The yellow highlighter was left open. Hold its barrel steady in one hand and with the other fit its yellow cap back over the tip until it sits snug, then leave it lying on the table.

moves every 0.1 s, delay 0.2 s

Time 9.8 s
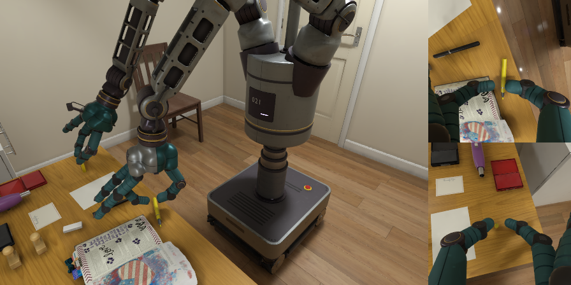C531 R364647470447579470445495584026t500471732i537664706m500525734r463664706e469482514 L448657414488599496594512533022t500527708i537336707m500477711r463336707e530488446

L503497500
R501498500
hold
hold
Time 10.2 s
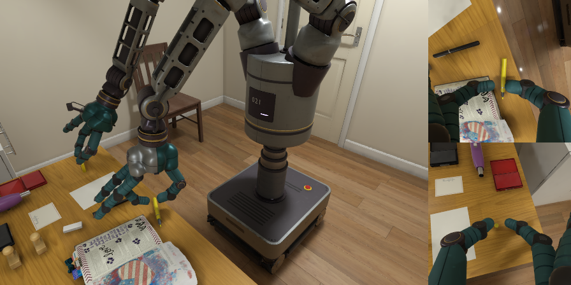C531 R364647470447579471446495584026t500471732i537664706m500525734r463664706e469482514 L448657414488599496594512533022t500527708i537336707m500477711r463336707e530488446

R503500498 L501500503
R505503496500499501500e504511491 L502502506
R505510497e505518486 L502508506
R503517499e505524484 L501512504500501499500
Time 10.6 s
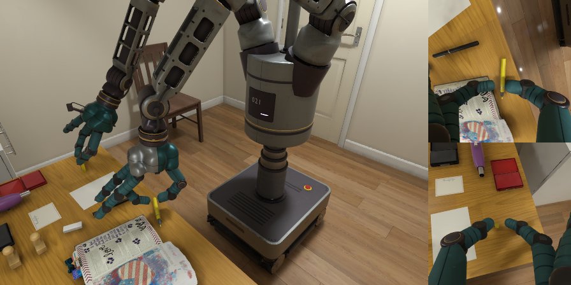C531 R364647469447579471446495584026t500471732i537664706m500525734r463664706e469482513 L449657414488599496594512533022t500527708i537336707m500477711r463336707e530487446

R500518500e504527484 L500513502
R501516500e505524486 L501512501
R501508501e505519488 L502508501
R502504500e503514492 L501503500
